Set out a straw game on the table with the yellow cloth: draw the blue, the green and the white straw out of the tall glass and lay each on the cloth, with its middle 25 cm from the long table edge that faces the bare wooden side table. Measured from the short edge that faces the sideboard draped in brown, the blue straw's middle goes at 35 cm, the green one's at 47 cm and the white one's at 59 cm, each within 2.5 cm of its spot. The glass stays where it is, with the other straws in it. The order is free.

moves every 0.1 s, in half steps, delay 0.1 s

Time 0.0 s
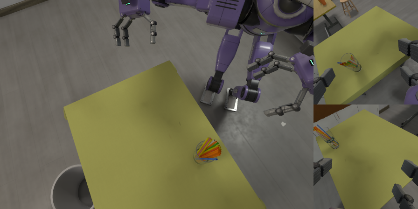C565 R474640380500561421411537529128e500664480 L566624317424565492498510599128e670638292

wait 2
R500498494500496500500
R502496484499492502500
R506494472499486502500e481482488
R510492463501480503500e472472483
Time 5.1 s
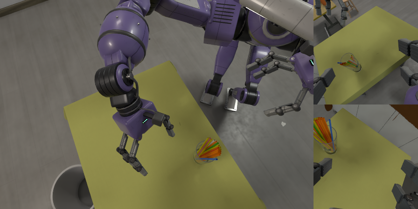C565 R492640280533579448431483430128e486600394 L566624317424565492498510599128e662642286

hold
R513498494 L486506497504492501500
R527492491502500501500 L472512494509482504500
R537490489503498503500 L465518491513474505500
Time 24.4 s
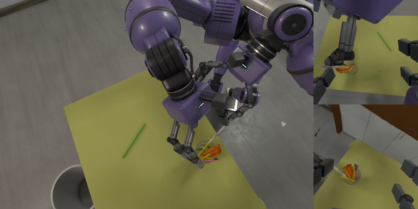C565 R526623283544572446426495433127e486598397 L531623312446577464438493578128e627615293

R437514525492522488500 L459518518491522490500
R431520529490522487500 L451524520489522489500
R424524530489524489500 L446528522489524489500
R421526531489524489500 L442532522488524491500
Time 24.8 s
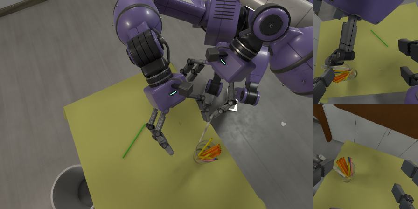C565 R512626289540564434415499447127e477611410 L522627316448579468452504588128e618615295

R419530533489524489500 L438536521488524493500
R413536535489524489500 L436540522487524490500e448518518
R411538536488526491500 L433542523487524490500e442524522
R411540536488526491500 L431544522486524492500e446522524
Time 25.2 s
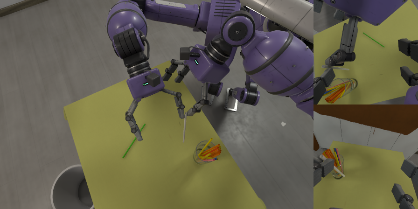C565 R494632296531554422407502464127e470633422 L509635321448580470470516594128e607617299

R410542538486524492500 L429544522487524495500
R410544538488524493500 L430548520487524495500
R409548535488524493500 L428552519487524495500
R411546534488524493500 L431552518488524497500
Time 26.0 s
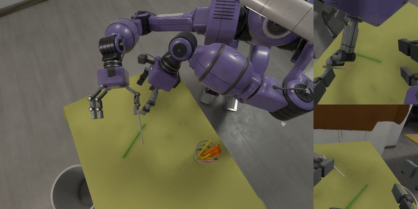C565 R456652313505535407400509498127e475671441 L478656330446579472505536593128e586626312

R431546527490518498500 L442548512490518498500
R437546525493516497500 L446546511492516499500
R446544524493514497500 L453544511493514502500
R451542520492514499500 L458542509493512502500
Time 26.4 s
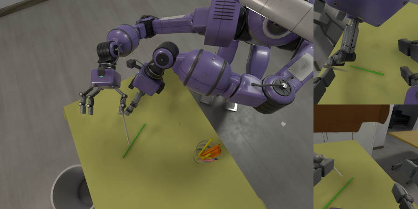C565 R440662319493528404401511511127e480682445 L465667333443578474518543589128e578632319

R461538517494512500500 L465540508494510500500e480508524
R469536514496510500500 L472538506496508500500e486498518
R477532508 L481532503497506501500e490490513
R487530506498504499500 L489528502e494486510
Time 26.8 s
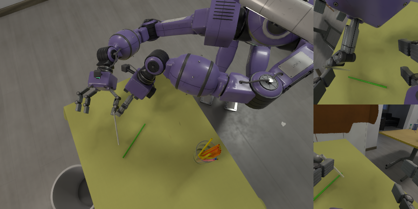C565 R432671323485523404403513519127e484689447 L457676334441577475525547585128e574634324

R495524507 L496524505
R502522511 L504522512
R509518516501500503500 L508520518501502503500
R510518523503500503500 L508518523
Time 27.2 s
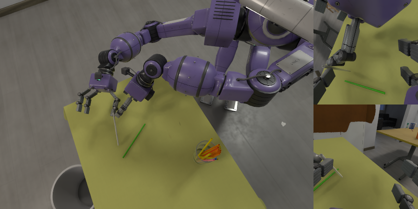C565 R430677325483522404403513520128e486693448 L456682336441577475526547584128e573633325

R511518526503500503500 L511520528503500503500
R512518529505498504500 L510522530505500504500
R512520529507498505500 L512522530507500503500
R512520530507500503500 L511520532510500502500
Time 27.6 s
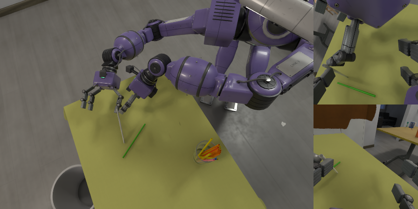C565 R432681330483524405403510520127e490694453 L458686342438575477524546585128e574635323

R512522530511500504500 L510518534514500501500
R514522529513498505500 L510518534518500503500
R512524529516498504500 L510520534522500504500
R509524525517500505500 L509520532522500504500
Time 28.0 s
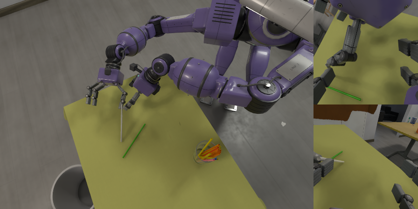C565 R435685337482531407402505521127e493693460 L461690349437576484523538590128e575639321

R508524523519500507500 L508520529522500504500
R510524523519500507500 L509520527524502505500
R508526523519500505500 L509522525526502506500
R507526520521500506500 L508522523528502505500
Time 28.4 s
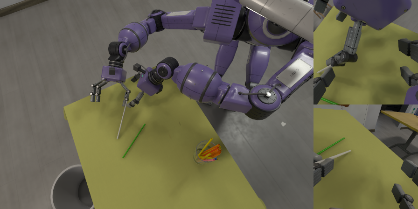C565 R437691342480542412402498521127e493688465 L463695355434575497522522595128e578646318

R506526517521502506500 L505520519528504505500
R508526514519502505500 L507518516526504504500
R506526511518502503500 L506518513523504502500
R505524510516502502500 L505516510521504502500
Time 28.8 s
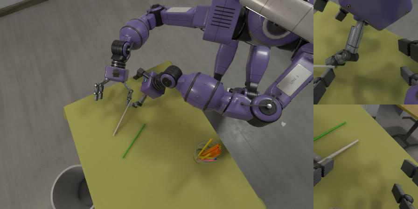C565 R439696346477554419403490521127e493683468 L464699360432572514523503597128e582655314

R503524508514502501500 L504516506520502499500
R504522506513502501500 L505516504515502500500
R502516505511500500500e497504492 L503512503511502500500
R500510504e499512491 L501506503509502499500
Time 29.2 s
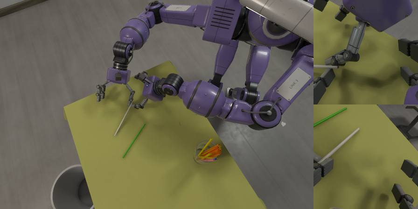C565 R440701348475563426403487522128e491679468 L465703361432569525524489596128e585662313

R490504503503500499500e498508493 L506504500
R481496503 L511500498
R474474505 L507482494
R472460506 L498466493
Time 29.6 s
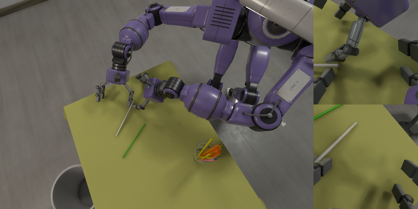C565 R438702349476565428403487521128e491680467 L467703361432568528525485596128e587664312

R476460506 L489462496
R481470505 L483472500
R483482504 L481494503
R488490504 L483516504
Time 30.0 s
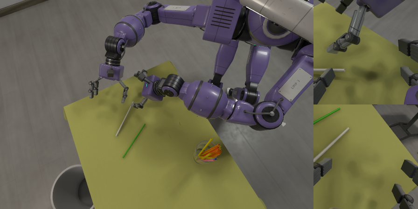C565 R433694350476565428403487521128e488677465 L465696360432568528525485596128e585660312

R493494502 L490526503
R498496499 L498524499
L502520501
R500498500 L500516500
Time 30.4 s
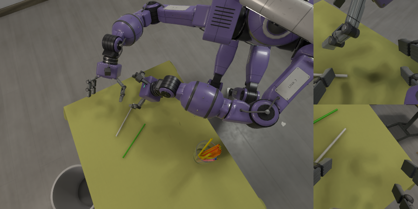C565 R431693351476565428403487521128e487676465 L463701361432568528525485596128e583662314

L500510500
hold
hold
hold
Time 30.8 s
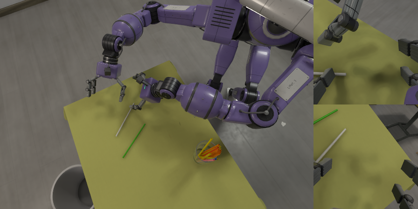C565 R431693351476565428403487521128e487676465 L463703361432568528525485596128e584664314

L509468499
L519440497e511460478
R505496498 L521436491
R509492493502502501500 L520452486500502500500
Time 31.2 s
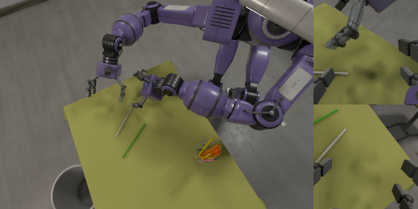C565 R431693351476565428403487521128e487676465 L465695360432568528525486596128e585659312

R517484485 L527454480
R525478480 L536450473501502498500
R533472476503502499500 L544444466503504499500
R539468472503504499500 L549444461503506499500
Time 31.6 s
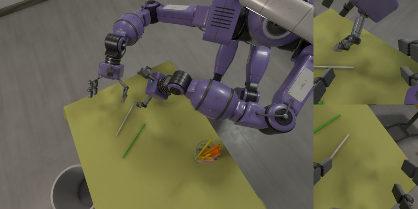C565 R435689347475566429403487522128e486674464 L472684355433568529526485595128e590654306

R544462466503504499500 L556442455
R549458463503502499500 L562440451501506498500
R554454461504502500500 L565440448503506499500
R556454462505504498500 L566440446503506499500
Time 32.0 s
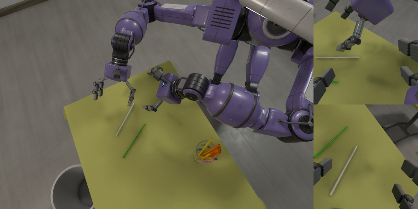C565 R445680340473567431404487524128e482669460 L485671345434568533530484594128e601649298

R557454460 L567444445503506499500
R557454460503504499500 L564446446503508499500
R556456462503504499500 L564452448
R556458462503502499500 L563454449501506498500
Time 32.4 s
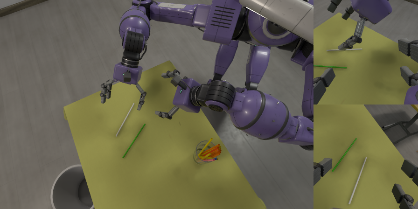C565 R458670331472570434405487527128e476660451 L499659334436567537534482592128e614646291

R558458462503502499500 L560460451501506498500
R560456463503502499500 L558466452503506499500
R562452462503502497500 L558474452503504497500
R563450460503504497500 L558476452503504497500
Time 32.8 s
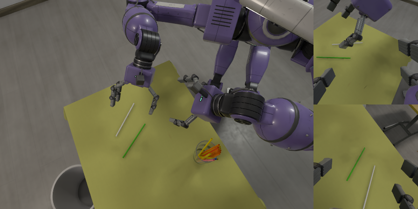C565 R470661323471571436405488529128e472649441 L512650323438567540538481591128e625644288

R565450459503504499500 L558480452501506498500
R568452458503502499500 L560484451501506498500e552494493
R571454457503502499500 L563486449503506499500
R572458458503502497500 L563488449
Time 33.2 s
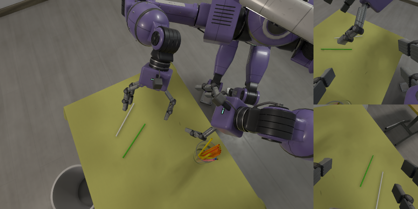C565 R485650314470573438406488532128e470634426 L525646312440567543541480589128e636643286

R571466455505504498500 L564490448501504498500
R571474455503504499500 L564490448501506498500
R574480454503504499500 L567492445503506499500
R574486454e536440430 L568494443503506499500
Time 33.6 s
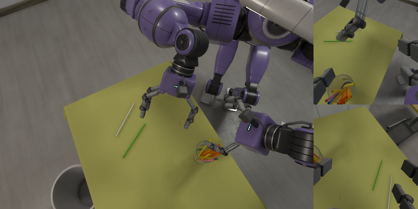C565 R501643304469575442407489534128e475616411 L539644301442567546544479587128e646644285

R575490450503502499500 L570494442501506498500
R571496455503504497500 L566496446501506496500
R545496473 L541498467
R514500491 L513500488
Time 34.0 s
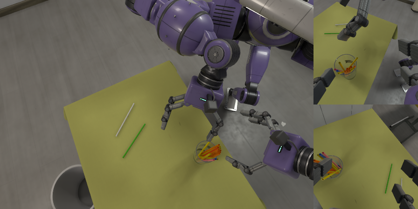C565 R517641294468577445408489537128e484603396 L554643288445567550548477585128e655644285

hold
R497500501 L497500501
R500500500 L500502500
R501512498e506494507 L498514499e493522497
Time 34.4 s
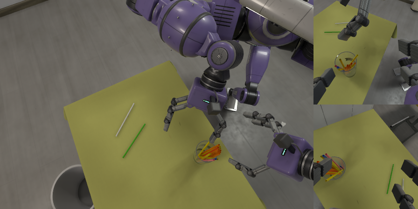C565 R517641293469577444408489537128e485601394 L555643288445567550548476585128e656644285

R499532497e515496512 L497532497e487550490
R499544497e516506513 L497546497e484570485
R498546499e515514512 L501548498e486572486
R499538502e513514510 L499538502e490562487
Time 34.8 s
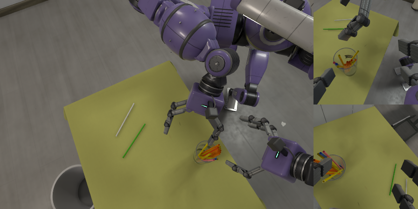C565 R517649293469577444408489537128e487601396 L554651287445567549547476585128e654653284

R501528503e515510510 L500526504e489548489
R501512503e516496513 L501512503e491530494
R501500503e513488510
L501498503
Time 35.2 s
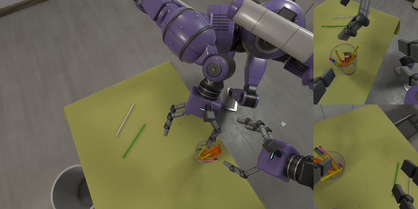C565 R517654293469577444408489537128e490603399 L554655288445567549548477585128e651664281

hold
hold
R510528491500500496500 L497518492500506500500
R521548485497502490500 L494532489500508500500
